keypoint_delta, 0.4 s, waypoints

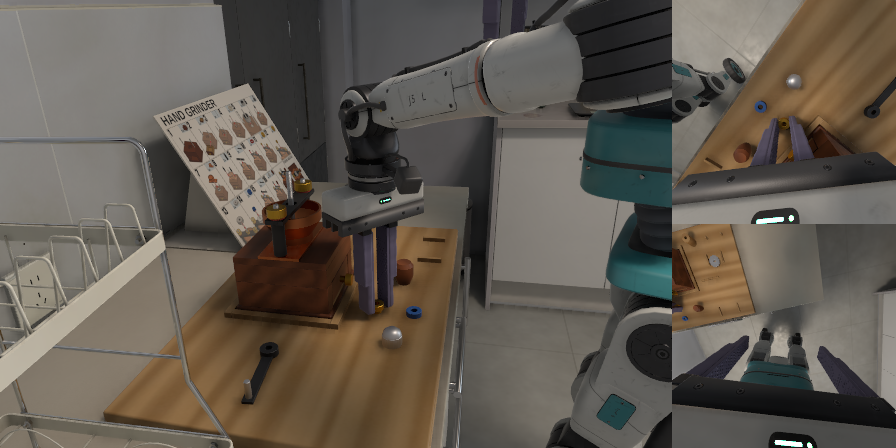R 302 68 1003, 0 100 0, 58 0 81, 128. L 36 372 626, 0 100 0, -84 0 -54, 20. Base. Camera 415, -2 38 93, 100 5 0

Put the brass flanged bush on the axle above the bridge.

R500500500 L455364527516500518488499485 B500500500
